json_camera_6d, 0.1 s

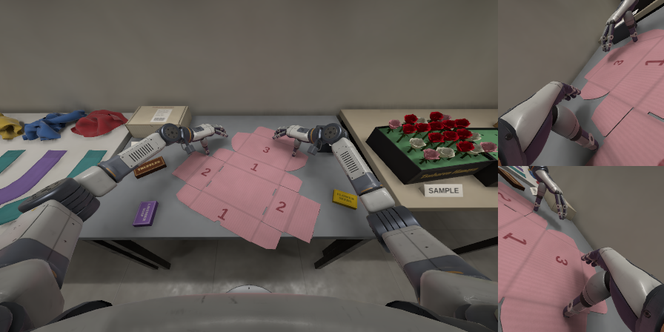R 160 -93 765, -29 41 86, -70 -70 10, 96, tips 15 -13 123, 21 106 124, 4 107 125, -13 107 122, -28 104 102. L -148 -101 773, 30 39 87, -68 73 -9, 96, tips 15 12 123, 21 -106 124, 4 -106 125, -13 -107 122, -28 -104 102. Base. Head 0 50. Camera 562, 0 -65 -76
{"right": {"position": [0.160, -0.093, 0.765], "rotation": [-0.650, 0.579, -0.492, -0.703, -0.705, 0.098], "gripper": 0.096, "thumb": [0.015, -0.013, 0.123], "index": [0.021, 0.106, 0.124], "middle": [0.004, 0.107, 0.125], "ring": [-0.013, 0.107, 0.122], "little": [-0.028, 0.104, 0.102]}, "left": {"position": [-0.148, -0.101, 0.773], "rotation": [0.669, 0.568, -0.480, -0.681, 0.727, -0.088], "gripper": 0.096, "thumb": [0.015, 0.012, 0.123], "index": [0.021, -0.106, 0.124], "middle": [0.004, -0.106, 0.125], "ring": [-0.013, -0.107, 0.122], "little": [-0.028, -0.104, 0.102]}, "base": [0.000, 0.000, 0.000], "head": [0.001, 0.869]}

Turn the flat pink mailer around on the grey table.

{"right": {"position": [0.150, -0.123, 0.787], "rotation": [-0.710, 0.544, -0.447, -0.638, -0.766, 0.080], "gripper": 0.096, "thumb": [0.015, -0.012, 0.123], "index": [0.021, 0.106, 0.124], "middle": [0.004, 0.107, 0.125], "ring": [-0.013, 0.107, 0.122], "little": [-0.028, 0.104, 0.103]}, "left": {"position": [-0.158, -0.088, 0.763], "rotation": [0.643, 0.583, -0.497, -0.708, 0.699, -0.096], "gripper": 0.096, "thumb": [0.015, 0.012, 0.123], "index": [0.021, -0.106, 0.124], "middle": [0.004, -0.106, 0.125], "ring": [-0.013, -0.107, 0.122], "little": [-0.028, -0.104, 0.102]}, "base": [0.000, 0.000, 0.000], "head": [-0.002, 0.869]}
